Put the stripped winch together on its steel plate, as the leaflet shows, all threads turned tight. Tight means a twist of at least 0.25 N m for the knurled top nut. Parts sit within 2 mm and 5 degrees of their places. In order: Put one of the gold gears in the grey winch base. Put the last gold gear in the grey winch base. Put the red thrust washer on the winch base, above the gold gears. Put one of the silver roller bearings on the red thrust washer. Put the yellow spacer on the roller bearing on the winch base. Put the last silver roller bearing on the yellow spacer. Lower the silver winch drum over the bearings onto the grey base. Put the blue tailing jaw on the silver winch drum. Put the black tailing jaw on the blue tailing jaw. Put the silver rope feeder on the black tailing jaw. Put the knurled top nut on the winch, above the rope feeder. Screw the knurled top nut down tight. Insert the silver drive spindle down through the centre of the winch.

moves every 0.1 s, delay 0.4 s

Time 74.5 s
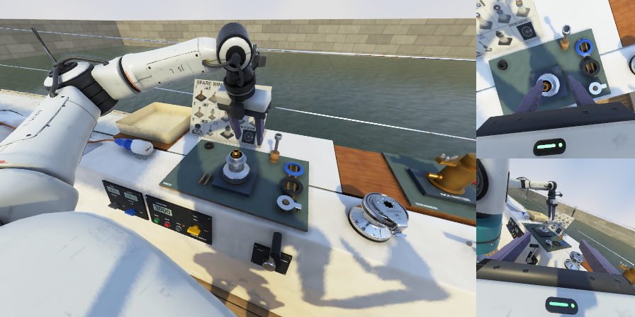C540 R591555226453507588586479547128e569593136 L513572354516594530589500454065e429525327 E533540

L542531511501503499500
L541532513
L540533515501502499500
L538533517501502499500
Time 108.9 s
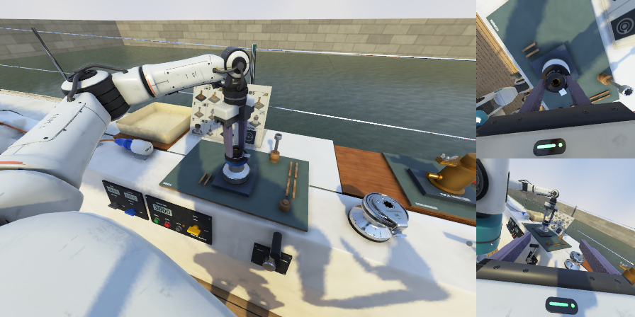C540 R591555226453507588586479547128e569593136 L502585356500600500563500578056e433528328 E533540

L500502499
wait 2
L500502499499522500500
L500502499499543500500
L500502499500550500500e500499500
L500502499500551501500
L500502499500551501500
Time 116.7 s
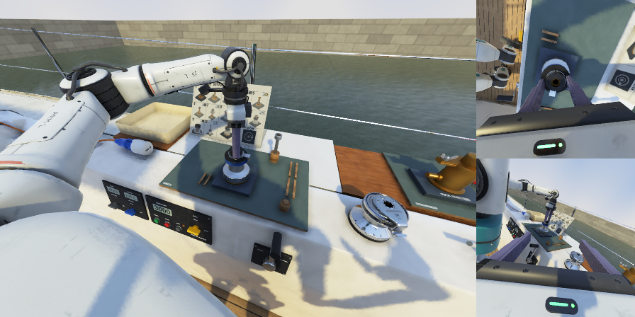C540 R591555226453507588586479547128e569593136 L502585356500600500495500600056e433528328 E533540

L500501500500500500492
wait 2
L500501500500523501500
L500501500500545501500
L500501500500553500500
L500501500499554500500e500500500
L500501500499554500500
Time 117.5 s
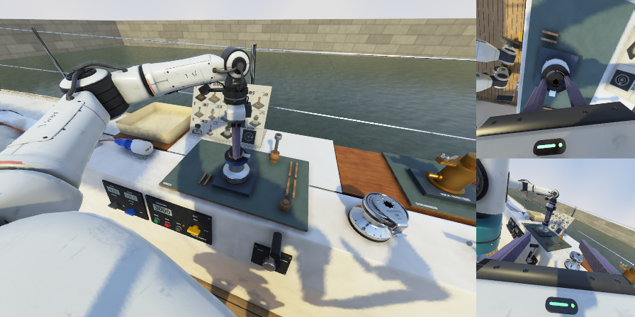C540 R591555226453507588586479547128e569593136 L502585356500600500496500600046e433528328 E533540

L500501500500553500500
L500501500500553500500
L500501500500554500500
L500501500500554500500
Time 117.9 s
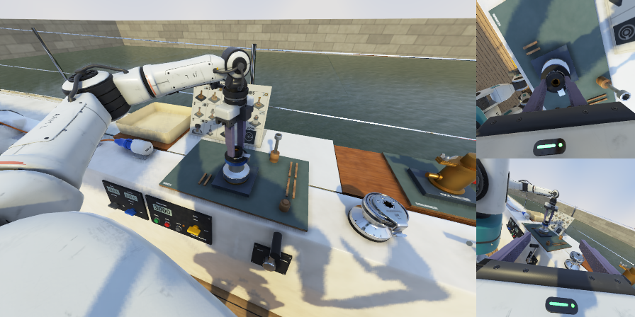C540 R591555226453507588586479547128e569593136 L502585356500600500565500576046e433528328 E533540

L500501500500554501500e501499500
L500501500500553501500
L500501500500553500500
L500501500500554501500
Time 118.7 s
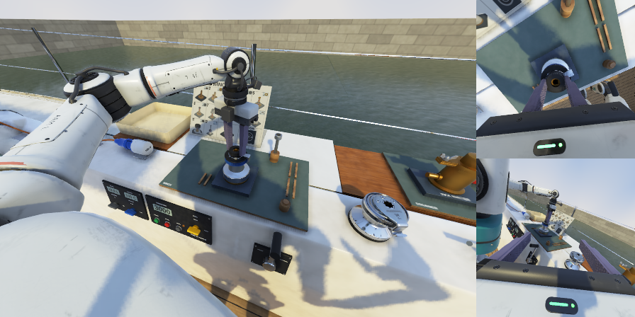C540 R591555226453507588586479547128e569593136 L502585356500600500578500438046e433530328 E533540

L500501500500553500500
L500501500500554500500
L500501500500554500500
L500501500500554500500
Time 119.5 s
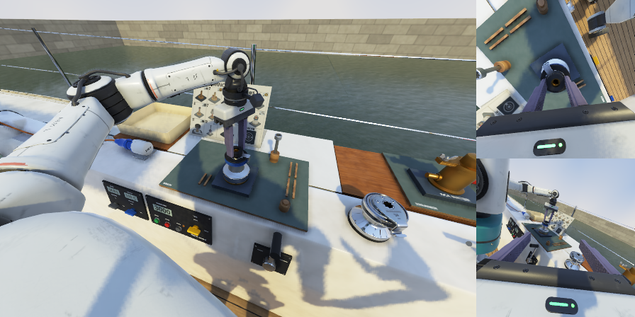C540 R591555226453507588586479547128e569593136 L502586356500600500432500427046e433531329 E533540

L500501500500554500500
L500501500500553500500
L500501500500550500500
L500501500500531500500
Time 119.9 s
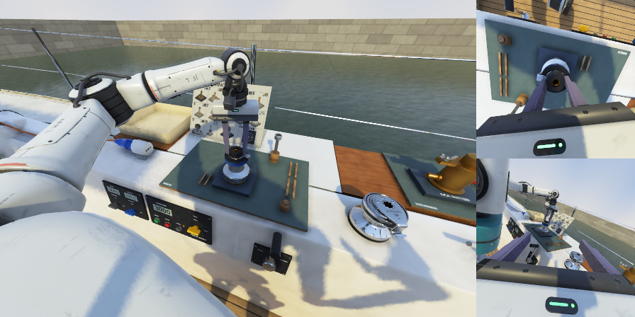C540 R591555226453507588586479547128e569593136 L502586356500600500400500500046e433532329 E533540

hold
hold
L500501500500500500500
hold
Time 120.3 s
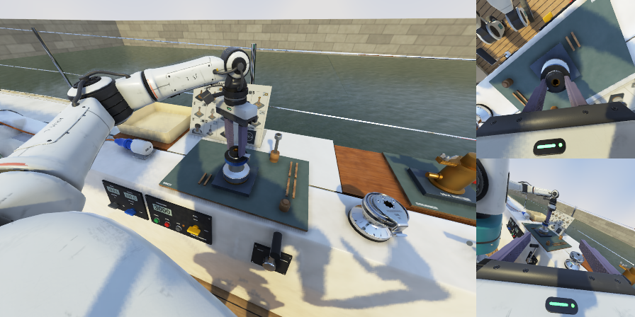C540 R591554226453507588586479547128e570593136 L502585356500600500438500578046e433532329 E533540

L500501500500500500510
hold
hold
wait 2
L500499500
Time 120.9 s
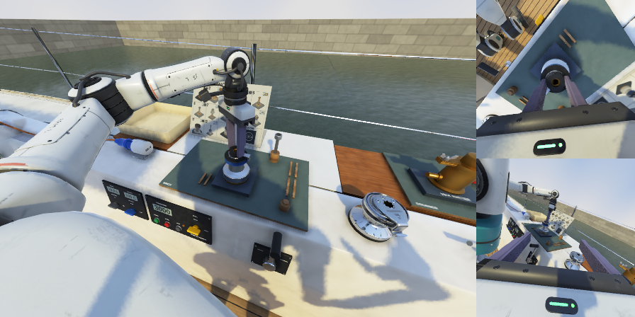C540 R591554226453507588586479547128e570593136 L502585356500600500445500584046e433532329 E533540

L500499500500496500500
L500499500500477500500
L500500500500457500500
L500500500500448500500
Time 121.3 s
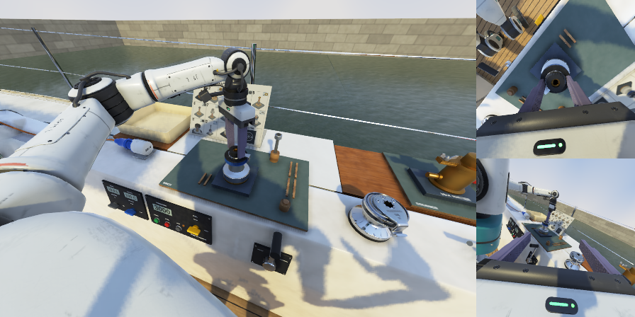C540 R591554226453507588586479547128e569593136 L502586356500600500445500584056e433532329 E533540

L500500500500446500500
L500500500500446500500e501495500
L500500500500447500500
L500499500500447500500
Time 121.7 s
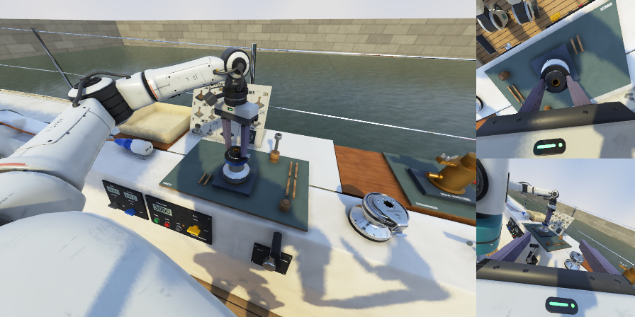C540 R591554226453507588586479547128e569593136 L502586356500600500415500552056e433532329 E533540

L500500500500446500500
L500501500500446500500
L500501500500447500500
L500500500500447500500
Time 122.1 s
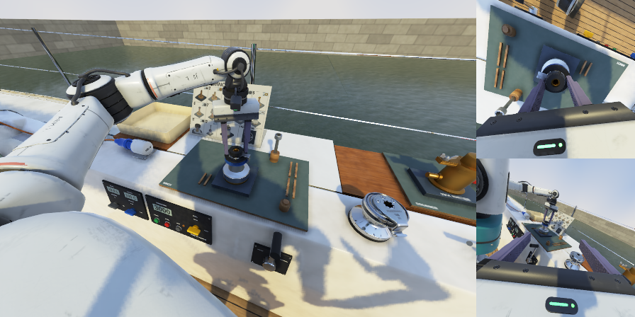C540 R591555226453507588586479547128e569593136 L502585356500600500404500473056e433531329 E533540

L500500500501446500500
L500500500501446500500e498495499
L500500500500447500500
L500499500500447500500
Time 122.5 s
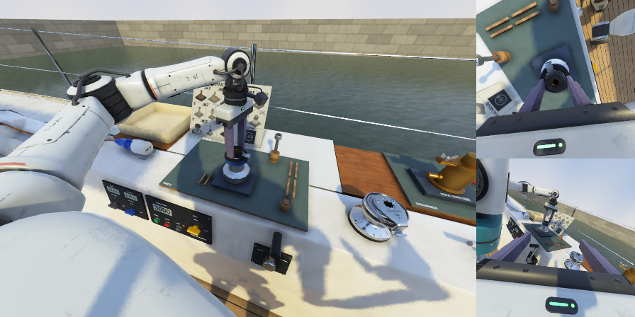C540 R591555226453507588586479547128e569593136 L502586356500600500454500411056e433531329 E533540

L500500500500447500500
L500500500500446500500
L500500500500446500500
L500500500501447500500
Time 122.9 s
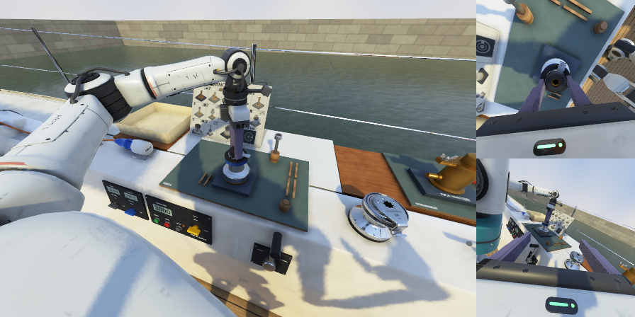C540 R591555226453507588586479547128e569593136 L502586356500600500524500403056e433530328 E533540

L500500500501447500500
L500500500500446500500e499495499
L500500500500446500500
L500500500500447500500
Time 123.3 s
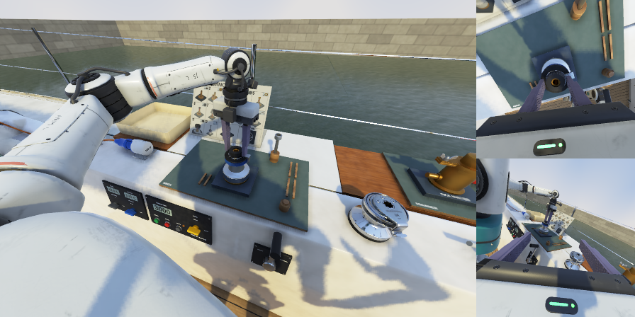C540 R591555226453507588586479547128e569593136 L502586356500600500588500452056e433530328 E533540

L500500500500447500500
L500500500500446500500
L500500500500446500500
L500500500500447500500
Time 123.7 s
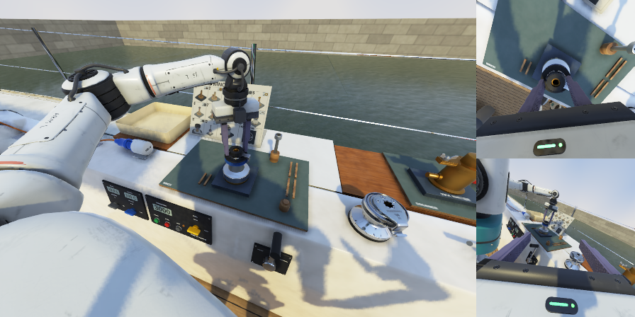C540 R591555226453507588586479547128e569593136 L502586356500600500595500532056e433528328 E533540

L500500500500450500500
L500500500500469500500
hold
L500500500500499500500
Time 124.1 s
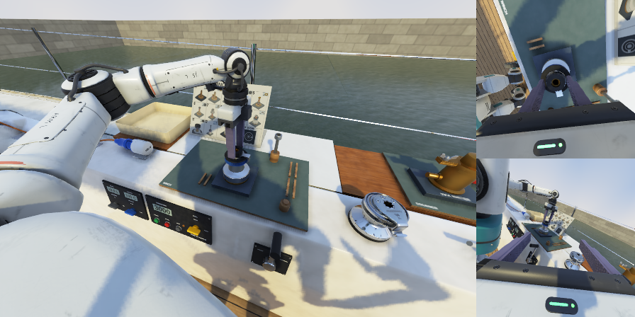C540 R591555226453507588586479547128e569593136 L502586356500600500542500591056e433528328 E533540

L500500500500500500483
hold
hold
hold
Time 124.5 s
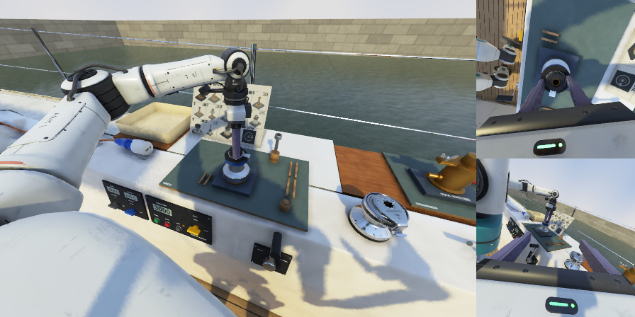C540 R591555226453507588586479547128e569593136 L502586356500600500495500600056e433528328 E533540

hold
hold
L500500500500500500492
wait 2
L500500500500523500500e501497500
L500500500500546500500
L500500500500553500500
L500500500500553500500
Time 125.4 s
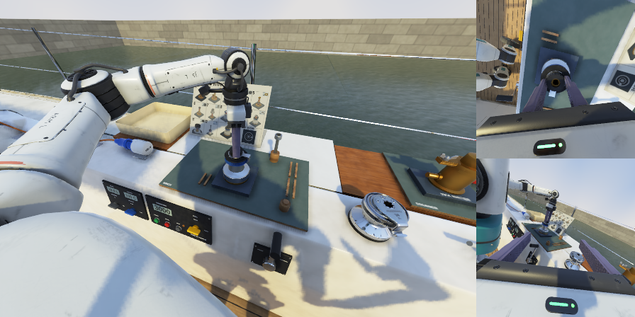C540 R591555226453507588586479547128e569593136 L502586356500600500495500600046e433528328 E533540

L500500499500553500500
L500500499500554500500
L500500499500554500500
L500500499500554500500e500499500
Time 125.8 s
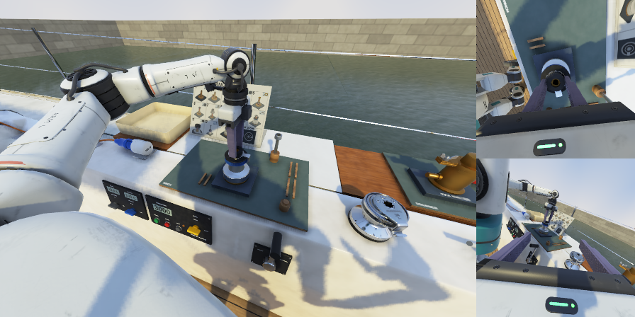C540 R591555226453507588586479547128e569593136 L502586356500600500548500588046e433528328 E533540

L500500499500554500500
L500500499500553500500
L500500499500553500500
L500500499500554500500
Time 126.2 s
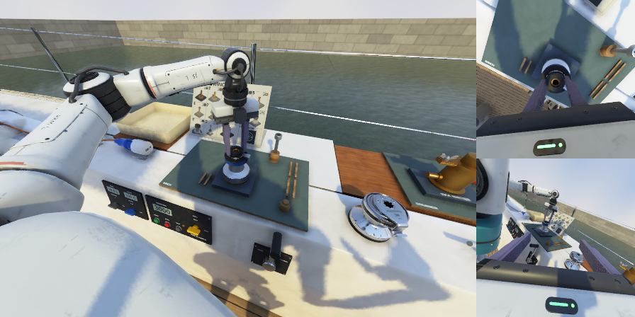C540 R591555226453507588586479547128e569593136 L502586356500600500594500535046e433530328 E533540

L500500499500554500500
L499500499500554500500
L499500500500554500500e500498500
L499500500500554500500
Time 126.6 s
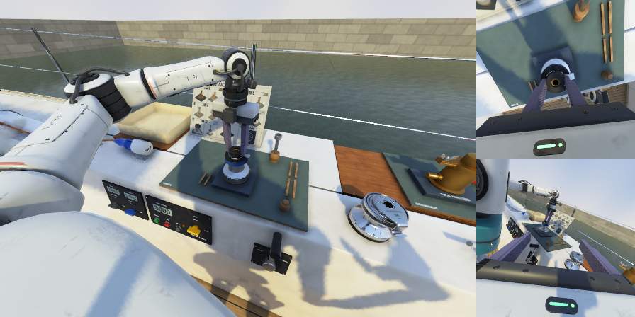C540 R591555226453507588586479547128e569593136 L502586356500600500590500456046e433530328 E533540

L499500500500553500500
L500500500500553500500
L500500500500554500500
L499500500500554500500
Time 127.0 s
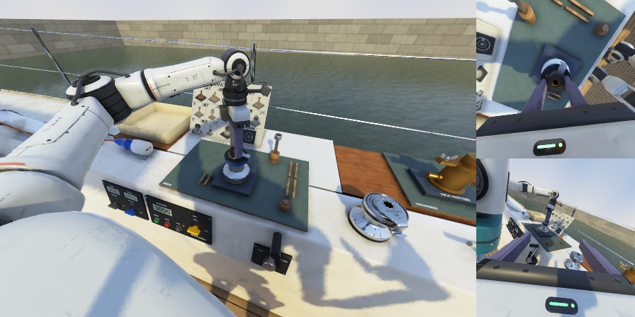C540 R591555226453507588586479547128e569593136 L502586356500600500518500402046e433531328 E533540

L499500500500554500500
L500500500500553500500
L500500500500553500500e501497500
L500500500500554500500
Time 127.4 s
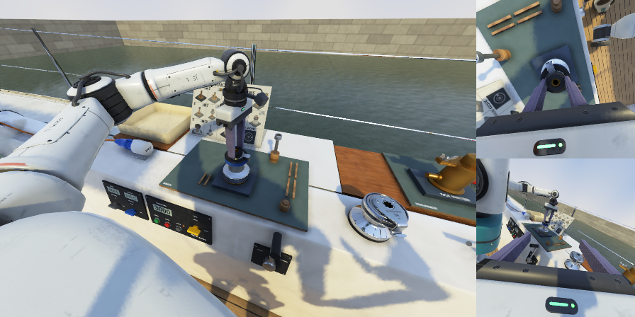C540 R591555226453507588586479547128e569593136 L502586356500600500440500420046e433531329 E533540

L500500500500554500500
L500500500500554500500
L500500500500554500500
L500500500500550500500
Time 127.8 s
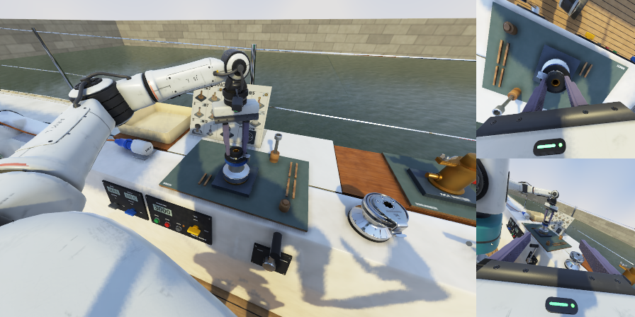C540 R591555226453507588586479547128e569593136 L502586356500600500401500489046e433532329 E533540

L500500500500531500500
hold
hold
hold
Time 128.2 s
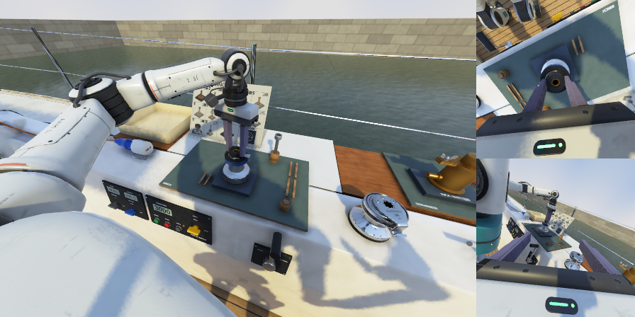C540 R591555226453507588586479547128e569593136 L502586356500600500425500566046e433532329 E533540

L500500500500500500510
hold
hold
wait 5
L500500500500488500500
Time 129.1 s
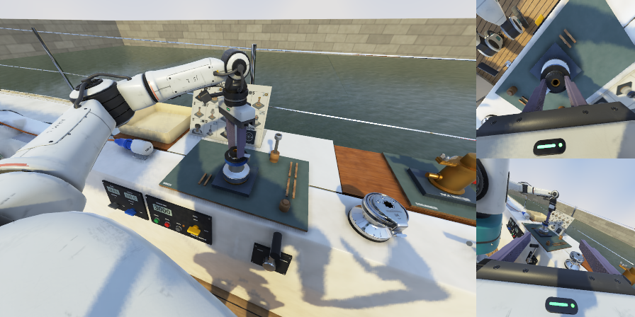C540 R591555226453507588586479547128e569593136 L502586356500600500445500584046e433532329 E533540

L500500500500466500500
L500500500500452500500e501495500
L500500500500448500500
L500499500500447500500
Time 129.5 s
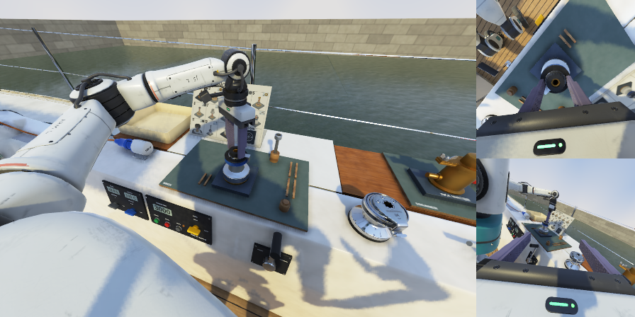C540 R591555226453507588586479547128e569593136 L502586356500600500443500582056e433532329 E533540

L500500500500446500500
L500500500500447500500
L500500500500447500500
L500500500500447500500
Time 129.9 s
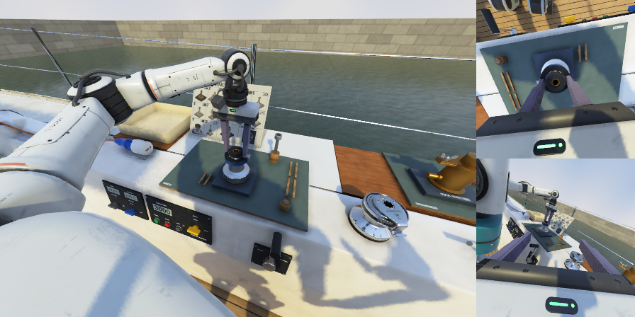C540 R591555226453507588586479547128e569593136 L502586356500600500403500525056e433531329 E533540

L500500500500447500500
L500500500500447500500e498496499
L500500500501447500500
L500500500501447500500
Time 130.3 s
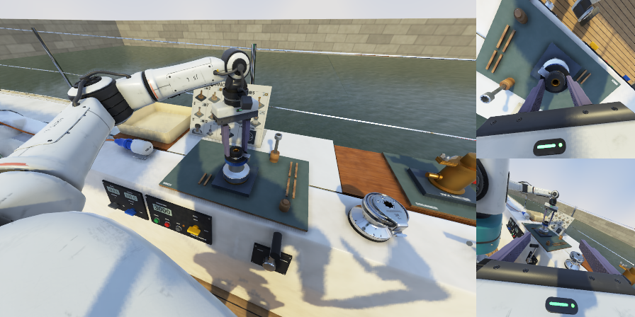C540 R591555226453507588586479547128e569593136 L502586356500600500411500455056e433531329 E533540

L500500500500447500500
L500500500500447500500
L500500500500447500500
L500500500500447500500
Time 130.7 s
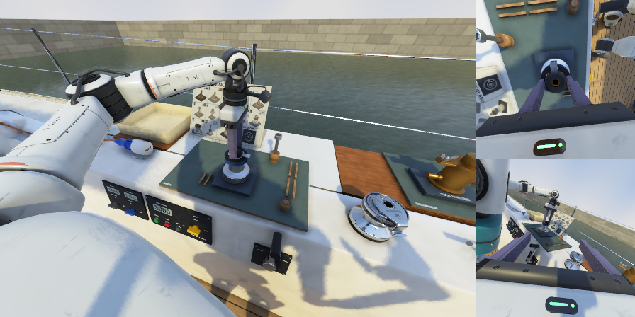C540 R591555226453507588586479547128e569593136 L502586356500600500481500402056e433530328 E533540

L500500500500447500500e498497499
L500500500500447500500
L500500500500447500500
L500500500501447500500
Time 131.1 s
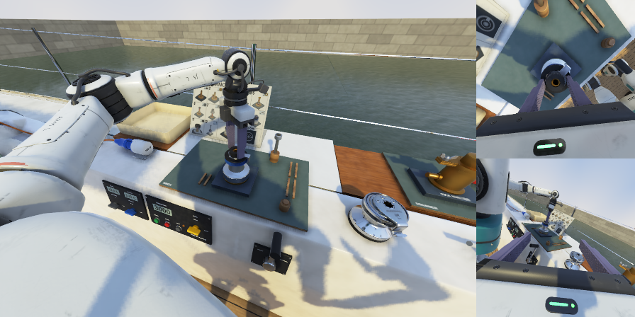C540 R591555226453507588586479547128e569593136 L502586356500600500559500419056e433530328 E533540

L500500500501447500500
L500500500500446500500e499495499
L500500500500446500500
L500500500500447500500
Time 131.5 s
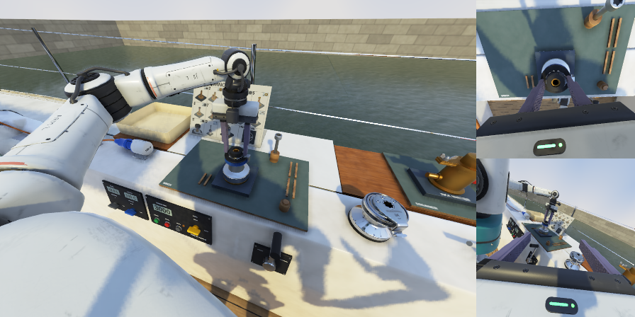C540 R591555226453507588586479547128e569593136 L502586356500600500597500477056e433530328 E533540

L500500500500448500500
L500500500500447500500
L500500500500447500500
L500500500500459500500
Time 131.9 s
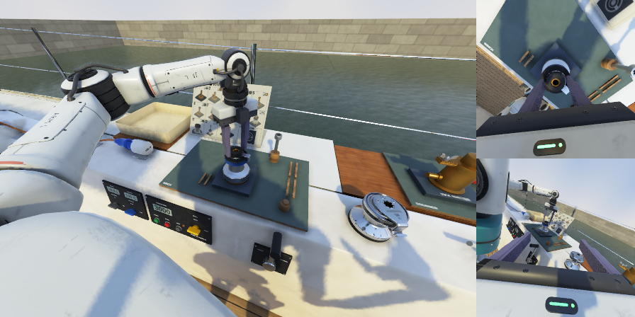C540 R591555226453507588586479547128e569593136 L502586356500600500577500564056e433528328 E533540

L500500500500480500500
hold
hold
L500500500500501500483
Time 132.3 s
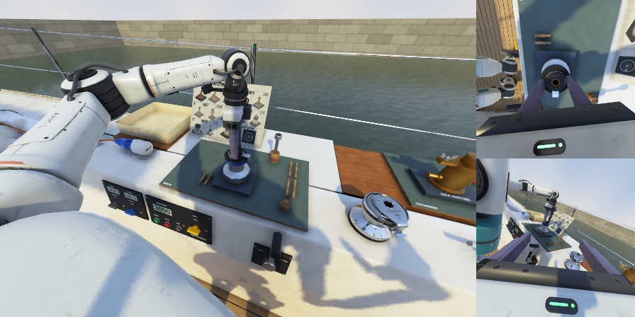C540 R591555226453507588586479547128e569593136 L502586356500600500517500599056e433528328 E533540

hold
hold
hold
hold
hold
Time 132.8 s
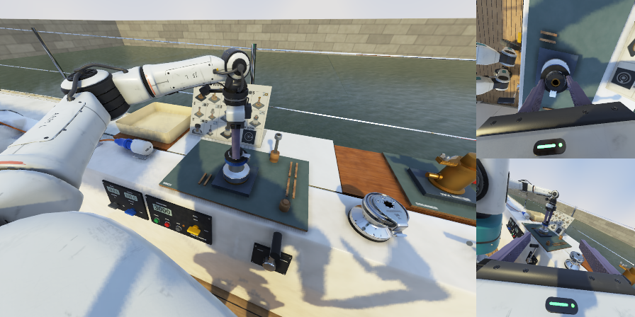C540 R591555226453507588586479547128e569593136 L502586356500600500499500600056e433528328 E533540

L500500500500500500491
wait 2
L500500500500519500500
L500500500500538500500
L500500500500545500500
L500500500500545500500e500499500
L500500500500545500500
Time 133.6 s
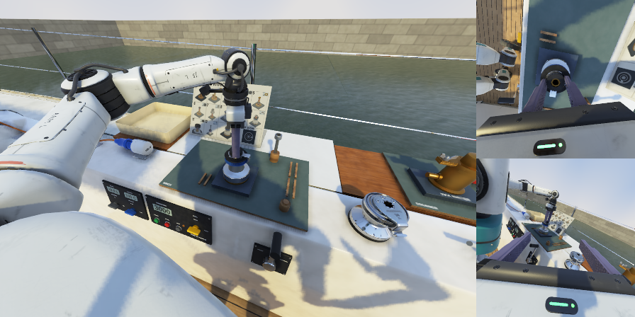C540 R591555226453507588586479547128e569593136 L502586356500600500500500600047e433528328 E533540

L500500500500545500500
L500500500500545500500
L500500500500545500500
L500500500500545500500
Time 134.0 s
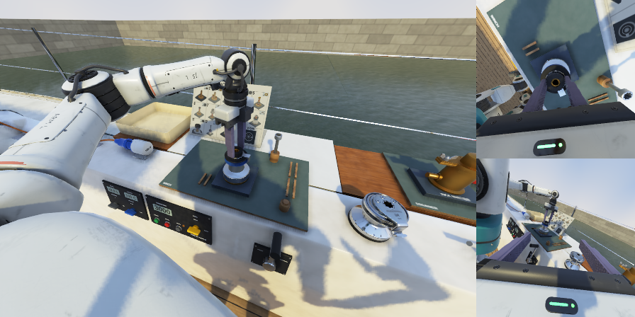C540 R591555226453507588586479547128e569593136 L502586356500600500559500581047e433529328 E533540

L500500500500545501500
L500500500500545501500e501498500
L500500500500544501500
L500500500500535501500
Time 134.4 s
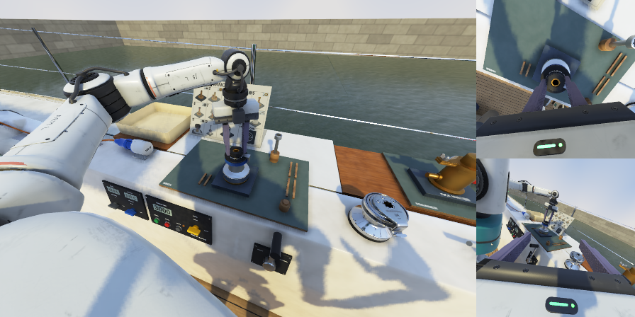C540 R591555226453507588586479547128e569593136 L502586356500600500599500516047e433530328 E533540

L500500500500526501500
L500500500500522501500
L500500500500520500500
L500500500500520500500
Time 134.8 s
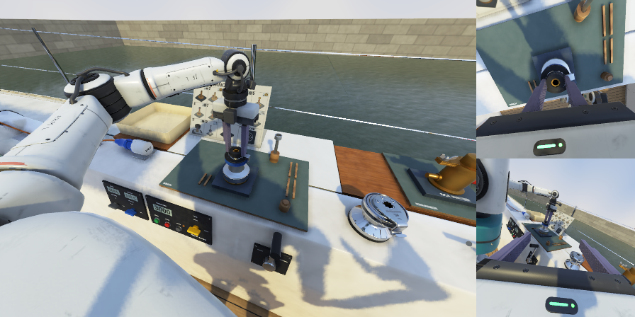C540 R591555226453507588586479547128e569593136 L502586356500600500591500458047e433530328 E533540

L500500500500520500500
L500500500500497500500
hold
hold
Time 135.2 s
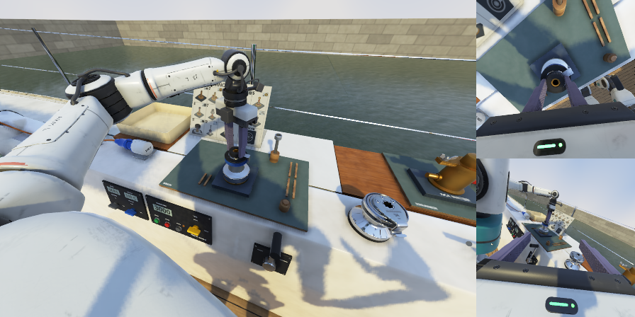C540 R591555226453507588586479547128e569593136 L502586356500600500568500427047e433530328 E533540

hold
hold
L500500500500503500500
L500500500500508500500
